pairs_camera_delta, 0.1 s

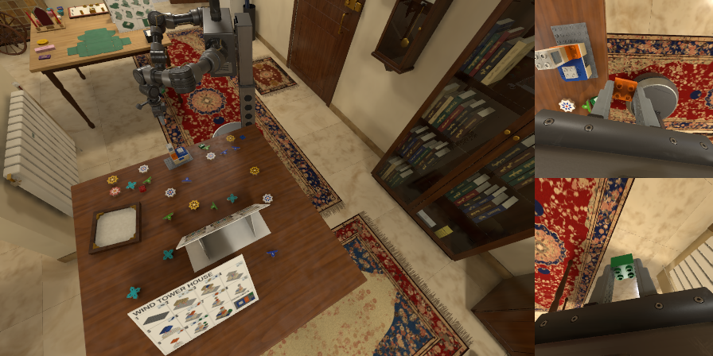R -794 -665 1676, -36 40 85, -41 75 -52, 30. L -622 -343 1329, -5 55 83, -30 -80 52, 31. Base. Camera 1156, 5 -55 -83

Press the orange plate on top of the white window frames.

R: position x=+0 y=+0 z=+0 grip=-30 | L: position x=+0 y=+0 z=+0 grip=-31 | base forward=+52 left=+2 turn_left=+5.4
